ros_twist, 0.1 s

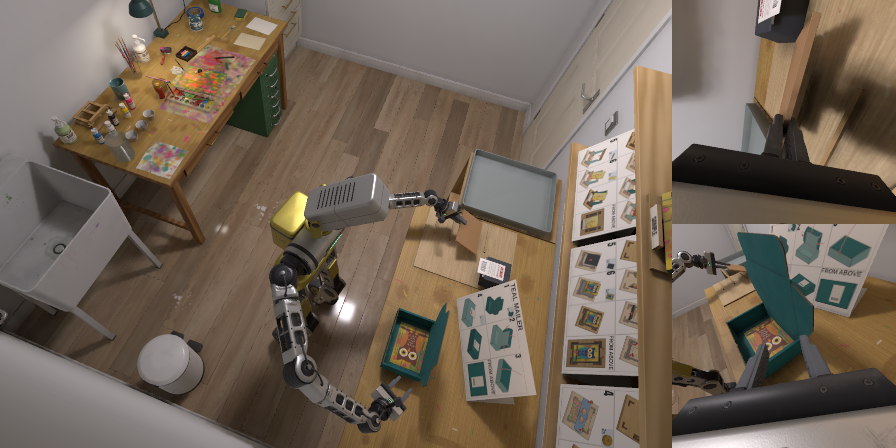R 569 -233 989, 23 86 -45, 97 -26 0, 44. L 469 578 900, 86 19 -48, -47 -10 -88, 6. Base. Camera 419 -594 2499, -23 44 -86, 83 55 6

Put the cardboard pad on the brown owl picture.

right_twist: {linear: {x: 0.000, y: 0.000, z: 0.000}, angular: {x: 0.00, y: 0.00, z: 0.00}}
right_gripper: {position: 0.044}
left_twist: {linear: {x: -0.046, y: -0.237, z: 0.052}, angular: {x: -0.02, y: 0.06, z: -0.02}}
left_gripper: {position: 0.000}
cmd_vel: {linear: {x: 0.000, y: 0.000}, angular: {z: 0.00}}
